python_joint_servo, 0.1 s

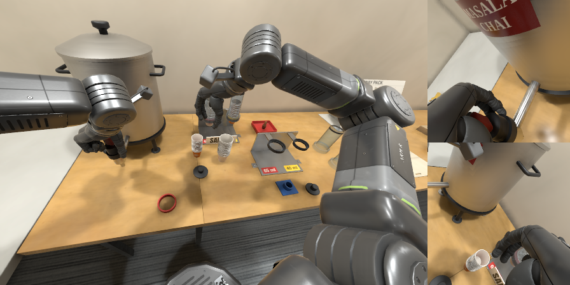R joints 126 66 -87 123 85 -81 50, 457 -239 245, 0 0 -100, 99 16 0, 41, tips 15 19 124, 24 75 125, 6 75 126, -10 40 66, -21 39 60. L joints 130 9 -113 95 85 -88 117, 535 31 162, 0 0 -100, -81 -59 0, 37, tips 15 -19 125, 24 -71 126, 6 -72 126, -10 -40 66, -21 -39 59. Torso joints 175. Head -32 36. Camera 156 -48 499, 58 -42 -70, -51 -85 9
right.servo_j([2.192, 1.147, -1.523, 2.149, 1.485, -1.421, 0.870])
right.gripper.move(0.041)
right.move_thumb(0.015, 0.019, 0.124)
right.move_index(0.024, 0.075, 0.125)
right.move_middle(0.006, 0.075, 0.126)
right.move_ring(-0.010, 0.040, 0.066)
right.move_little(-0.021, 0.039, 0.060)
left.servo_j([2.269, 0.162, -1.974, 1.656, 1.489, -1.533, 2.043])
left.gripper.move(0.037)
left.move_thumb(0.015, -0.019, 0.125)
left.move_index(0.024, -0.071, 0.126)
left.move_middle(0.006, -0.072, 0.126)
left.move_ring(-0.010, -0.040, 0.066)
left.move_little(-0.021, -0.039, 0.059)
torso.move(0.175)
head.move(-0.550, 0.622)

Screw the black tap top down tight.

right.servo_j([2.191, 1.148, -1.523, 2.148, 1.484, -1.420, 0.869])
right.move_middle(0.006, 0.075, 0.125)
right.move_ring(-0.010, 0.040, 0.065)
right.move_little(-0.022, 0.039, 0.059)
left.servo_j([2.267, 0.319, -1.957, 1.807, 1.349, -1.289, 1.681])
left.gripper.move(0.021)
left.move_thumb(0.017, -0.038, 0.121)
left.move_index(0.023, -0.064, 0.124)
left.move_middle(0.006, -0.065, 0.123)
left.move_ring(-0.010, -0.040, 0.063)
left.move_little(-0.021, -0.039, 0.057)
